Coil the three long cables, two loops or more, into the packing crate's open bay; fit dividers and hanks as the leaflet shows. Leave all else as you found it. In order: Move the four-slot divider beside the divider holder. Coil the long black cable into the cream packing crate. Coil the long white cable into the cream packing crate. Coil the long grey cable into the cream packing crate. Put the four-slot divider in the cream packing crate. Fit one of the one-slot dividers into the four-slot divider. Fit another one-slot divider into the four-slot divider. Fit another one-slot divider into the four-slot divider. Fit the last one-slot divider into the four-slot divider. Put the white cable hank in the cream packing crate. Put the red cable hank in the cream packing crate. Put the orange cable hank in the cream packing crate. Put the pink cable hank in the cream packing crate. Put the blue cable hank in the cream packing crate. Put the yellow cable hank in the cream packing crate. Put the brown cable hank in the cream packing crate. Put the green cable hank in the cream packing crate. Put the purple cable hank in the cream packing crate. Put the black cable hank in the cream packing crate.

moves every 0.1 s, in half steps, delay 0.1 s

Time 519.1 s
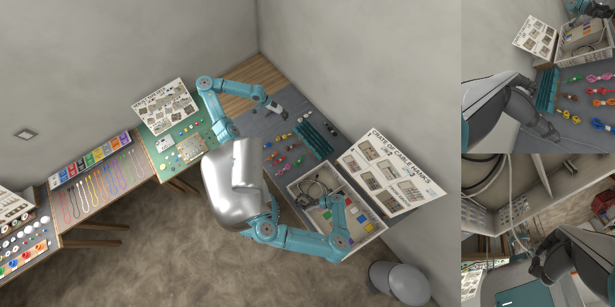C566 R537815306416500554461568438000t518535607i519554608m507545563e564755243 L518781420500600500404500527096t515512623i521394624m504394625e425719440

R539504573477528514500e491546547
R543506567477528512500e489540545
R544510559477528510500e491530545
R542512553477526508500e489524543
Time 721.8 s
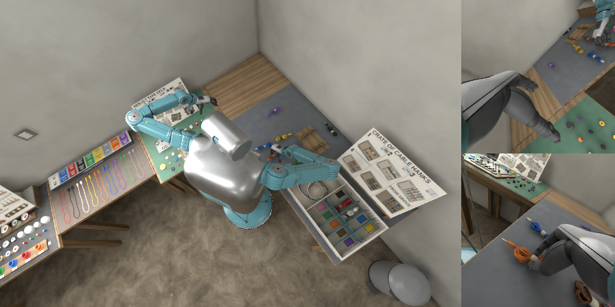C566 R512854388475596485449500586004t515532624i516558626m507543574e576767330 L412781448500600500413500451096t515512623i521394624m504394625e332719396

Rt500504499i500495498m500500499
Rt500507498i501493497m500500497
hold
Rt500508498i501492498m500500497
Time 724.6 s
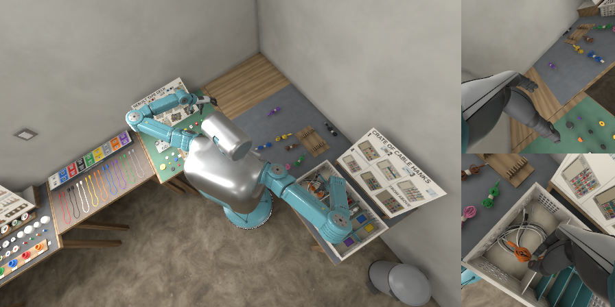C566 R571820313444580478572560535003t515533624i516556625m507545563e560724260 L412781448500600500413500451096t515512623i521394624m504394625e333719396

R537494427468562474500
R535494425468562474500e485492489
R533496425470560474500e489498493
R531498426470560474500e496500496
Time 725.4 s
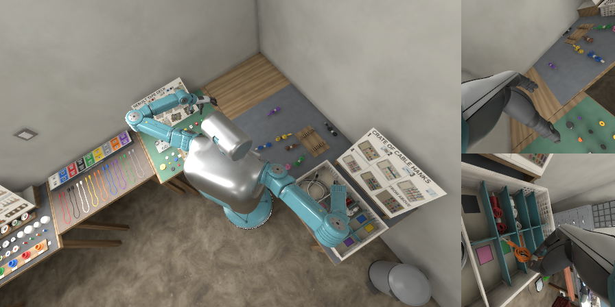C566 R585819281461591484576522439003t515533624i516556625m507545563e555721257 L412781448500600500413500451096t515512623i521394624m504394625e332719396

R515518431472558476500
R509546453481538485500
R504574476491516493500
R501584492
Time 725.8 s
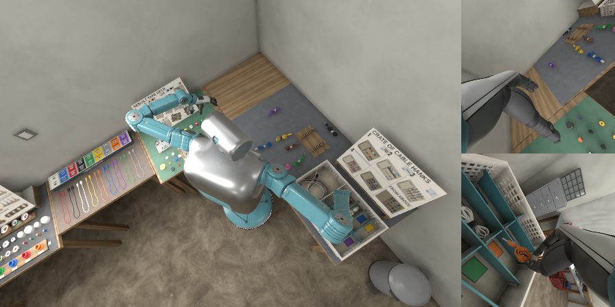C566 R588824269467593481553502415003t515533624i516556625m507545563e560724260 L412781448500600500413500451096t515512623i521394624m504394625e332719396

R500578498
R500560500
R500542502
R500522502500500500500
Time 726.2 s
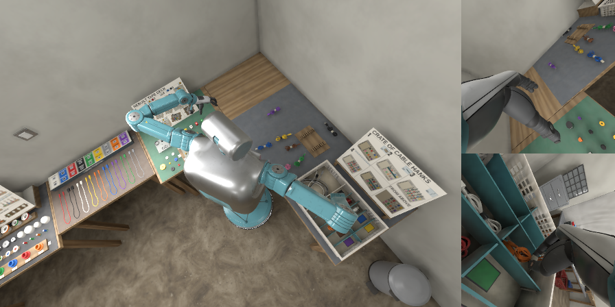C566 R588841268468593481552500415003t515533624i516556625m507545563e569732269 L412781448500600500413500451096t515512623i521394624m504394625e333719396

hold
hold
hold
Rt501505499i501495499
R500498498t501500500i500499500
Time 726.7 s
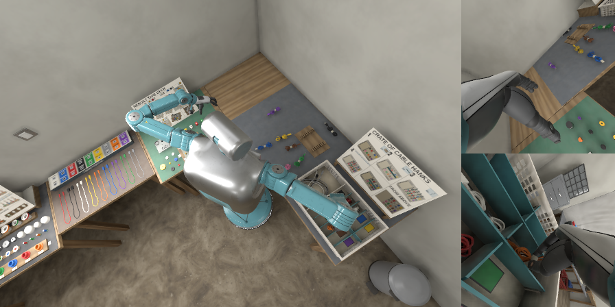C566 R588843268468593480552500415003t515533624i516556625m507545563e571734271 L412781448500600500413500451096t515512623i521394624m504394625e333719396

Rt500499500i500501500
R498500500t500498500i500501500
Rt500498500i500502500
R500500500t500498500i500503500
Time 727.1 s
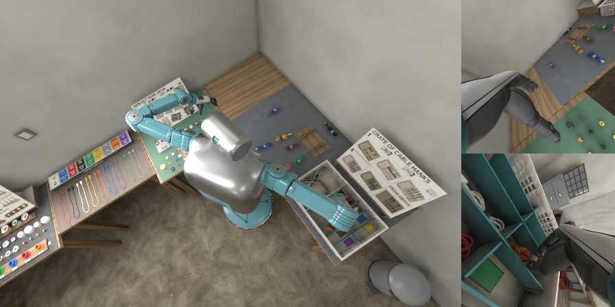C566 R588843268468593481552500415006t516531624i516558626m507545563e571733271 L412781448500600500413500451096t515512623i521394624m504394625e332719396

R504492502t499492500i499511500m500499504
R506482504
R513464507t500496500m500499507e482490477
R515446513m500500504
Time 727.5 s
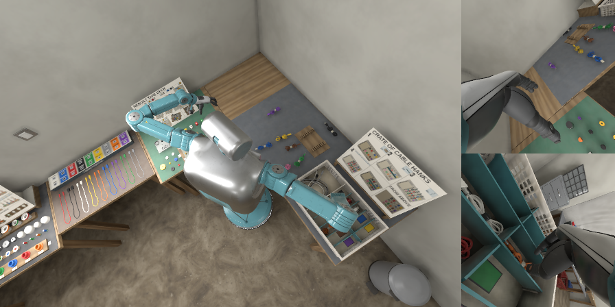C566 R589840268468593480552500415017t515524624i515568626m507544566e570733270 L412781448500600500413500451096t515512623i521394624m504394625e332719396

R508426522502496502500
R496416532504488504500m499500502
R486436551515466509500
R481466568523444514500m500500502
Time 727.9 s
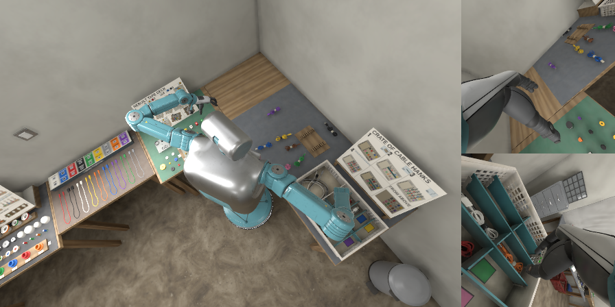C566 R590824274468593481558503419018t515524624i515569626m506544570e563727263 L412781448500600500413500451096t515512623i521394624m504394625e333719396

R477486576527434518500m500500502e472484478
R478494578530432520500m500500502
R476498578531432518500m500500502
R474498578531432518500m500500502
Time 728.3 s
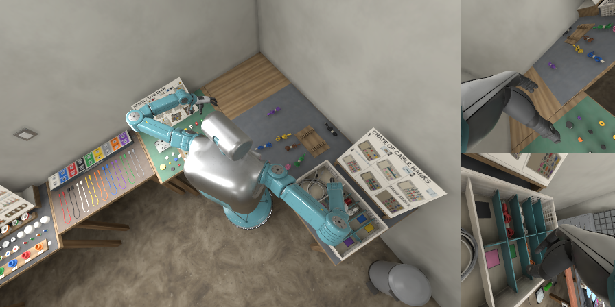C566 R585821290465592483587526457018t515524624i515569626m506544572e557723258 L412781448500600500413500451096t515512623i521394624m504394625e333719396

R470498576529434518500
R470498576529434518500e496498496
R468500577532434520500e500502500
R467502575532434520500
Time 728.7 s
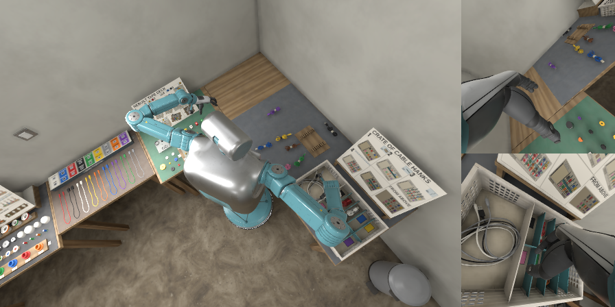C566 R578821306461590484591541510018t515524624i515569626m506544574e556721257 L412781448500600500413500451096t515512623i521394624m504394625e332719396

R465502575529432518500
R463502575529432518500
R459504573532434520500
R457506573532434520500e534526528
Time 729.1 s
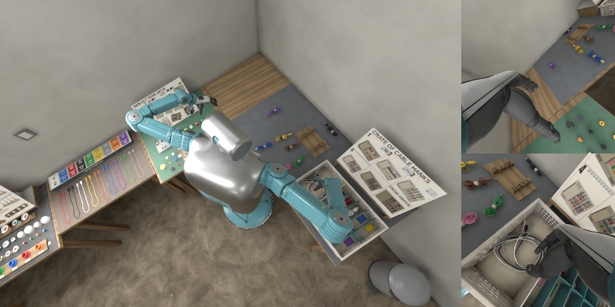C566 R570821322457588482566545560018t515524624i515569626m506544574e560722261 L412781448500600500413500451096t515512623i521394624m504394625e333719396

R448508582529434518500e541540535
R434508591530434520500
R425512594530432520500
R419514592530432520500
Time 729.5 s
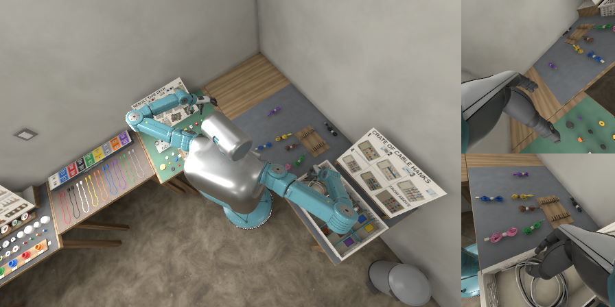C566 R558823340453586479523535591018t515524624i515569626m506544574e568729269 L412781448500600500413500451096t515512623i521394624m504394625e333719396

R412516587530434520500
R410520581532434520500
R407526573532434520500
R410532561527440518500
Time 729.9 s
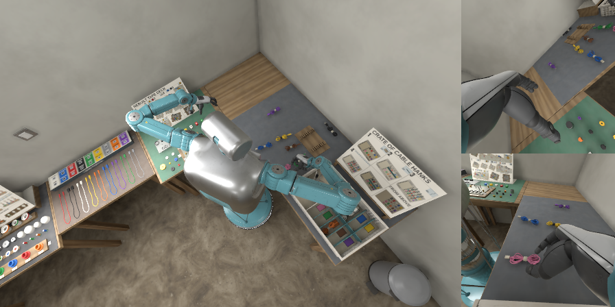C566 R539827358453584474471513595018t515524624i515569626m506544574e579741287 L412781448500600500413500451096t515512623i521394624m504394625e332719396

R439544539519460511500
R471552516508482505500e502536552
R490536503
R498514500
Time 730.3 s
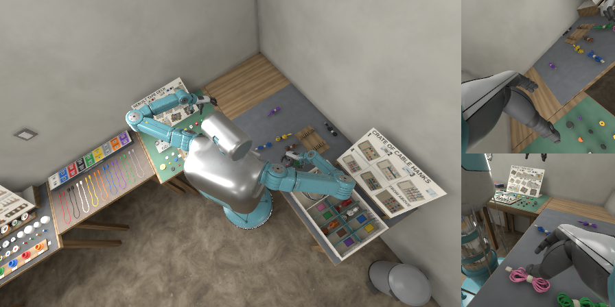C566 R528836364453583471448500585018t515524624i515569626m506544574e582753305 L412781448500600500413500451096t515512623i521394624m504394625e333719396

hold
hold
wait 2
R506524494500502500500
R509550487
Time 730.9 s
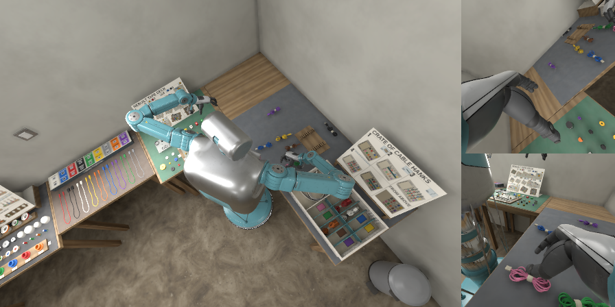C566 R528837364453583471448500586018t515524624i515569626m506544574e582753306 L412781448500600500413500451096t515512623i521394624m504394625e332719396

R511562485500502500500
R509562487502502500500
R506554494
R500542498500502498500
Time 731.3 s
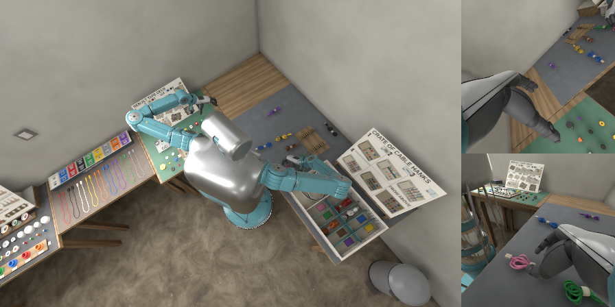C566 R530848362452583472450500586018t515524624i515569626m506544574e580759307 L412781448500600500413500451096t515512623i521394624m504394625e332719396

R500524500
hold
hold
hold
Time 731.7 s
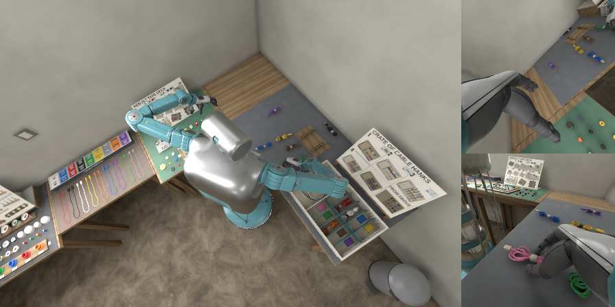C566 R530854362453584473450500587018t515524624i515569626m506544574e579763309 L412781448500600500413500451096t515512623i521394624m504394625e332719396

Rt500505500i500493500
hold
Rt500505500i500493499
Rt500504500i501493499
Rt500504500i501494500
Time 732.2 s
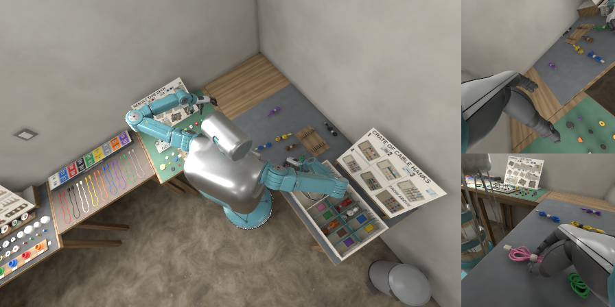C566 R530854362453584473451500587011t515528624i515564626m506544574e579763308 L412781448500600500413500451096t515512623i521394624m504394625e332719396

Rt500504500
Rt499504500i500495500
Rt500501499i500497499
Rt500505499i501494498m500500499
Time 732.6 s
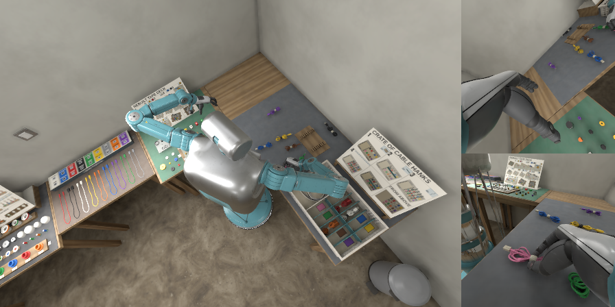C566 R530854362453584473451500587004t516532625i516558626m506544574e579763308 L412781448500600500413500451096t515512623i521394624m504394625e332719396

Rt501507498i502492497m500500497
Rt501508498
Rt501509497i501492497m500500497
Rm500500497
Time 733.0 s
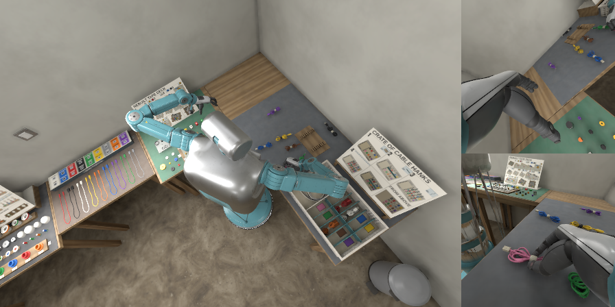C566 R530854362453584473451500587003t515532624i517556625m506544572e579763308 L412781448500600500413500451096t515512623i521394624m504394625e332719396

Rm500500497
Rm500500497
R500486500
R500458500m500500497
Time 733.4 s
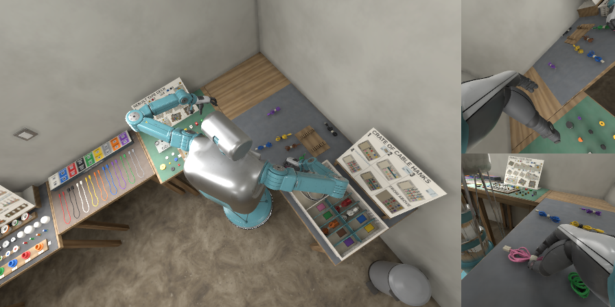C566 R530854362453584473451500587003t516533624i516557625m506544568e579763308 L412781448500600500413500451096t515512623i521394624m504394625e332719396

R502430500
R502408498i501491497m500500497e514440469
R511402487496508498500t501510498i502490497m500500497
R526410472488520497500t501511497m500501498
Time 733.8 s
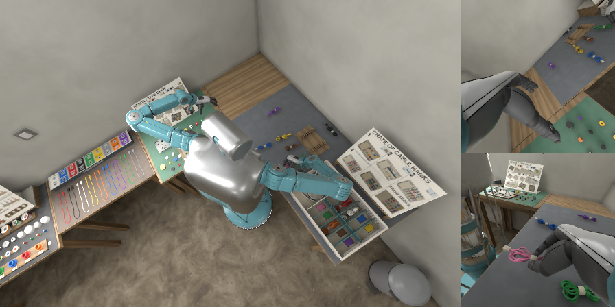C566 R530841361453584473451500587003t516533624i516556625m506544565e581754304 L412781448500600500413500451096t515512623i521394624m504394625e332719396

R541430459477534494500m500501498
R549452452467548488500i501489496
R552466448463556487500
R556474446461560487500
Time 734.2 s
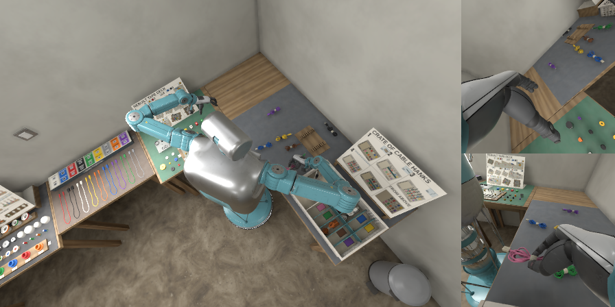C566 R538825354452583472473516595003t515533624i516557626m507545563e579741287 L412781448500600500413500451096t515512623i521394624m504394625e333719396

R558478442461560487500
R556480440461560485500
R554482440461560485500
R554482440461560485500e467474458
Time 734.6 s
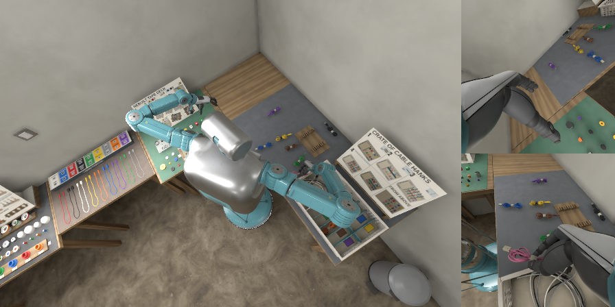C566 R549821343448581471512540591003t515533624i516556626m507545562e572732273 L412781448500600500413500451096t515512623i521394624m504394625e332719396

R554484438461560487500
R551486436461560485500
R547488436463560485500
R544488439467562484500
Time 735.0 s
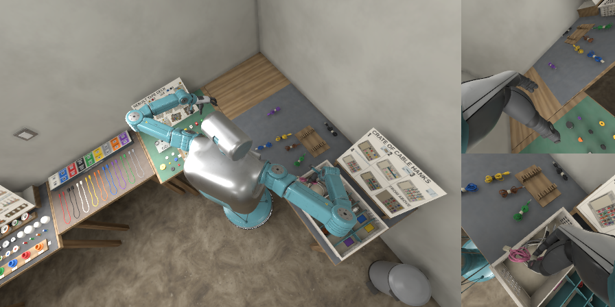C566 R561817328444578473557560556003t515533624i516556626m507545562e565726265 L412781448500600500413500451096t515512623i521394624m504394625e332719396

R536492441471564482500
R528494446476564478500e477486482
R523496452480564475500e476490478
R521498452482566475500
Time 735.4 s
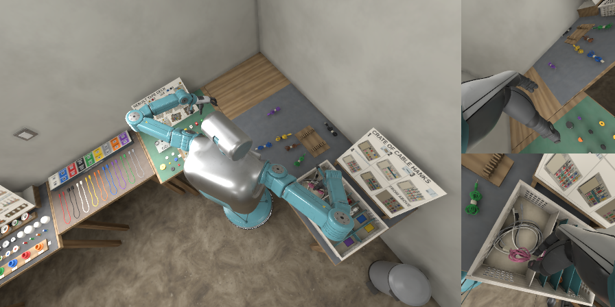C566 R569815317443580481579560516003t515533624i516556626m507545562e561722261 L412781448500600500413500451096t515512623i521394624m504394625e332719396

R518502451482566475500
R514504451482566475500
R510506451482566475500
R506508449482566475500e498506496
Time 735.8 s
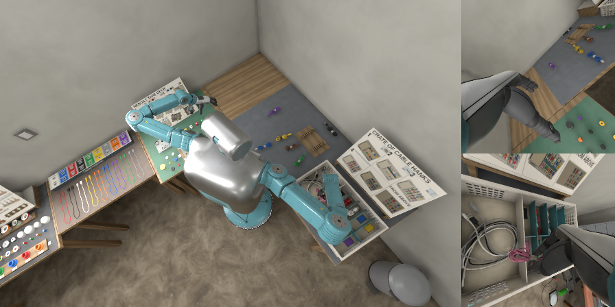C566 R574815306455589497584541463003t515533624i516556626m507545562e557720259 L412781448500600500413500451096t515512623i521394624m504394625e332719396

R503516454482566475500e506514500
R499524460482566475500
R498544470487552481500
R499568482493526490500
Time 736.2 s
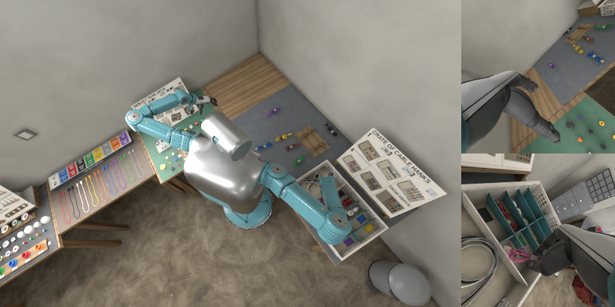C566 R575818297470595503565523427003t515533624i516556626m507545562e559722259 L412781448500600500413500451096t515512623i521394624m504394625e332719396

R499582492
R500582496
R500568500500500500500
R500550500
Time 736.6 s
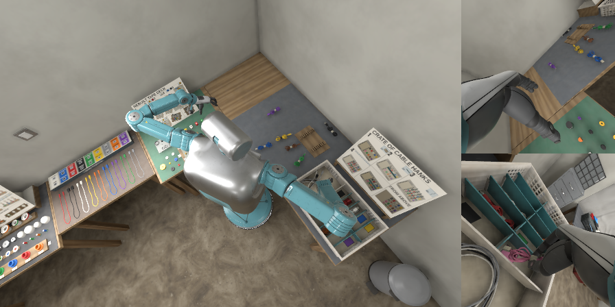C566 R575835294477597503552515416003t515533624i516556626m507545562e567729268 L412781448500600500413500451096t515512623i521394624m504394625e332719396

R500530500
R500514500
hold
hold
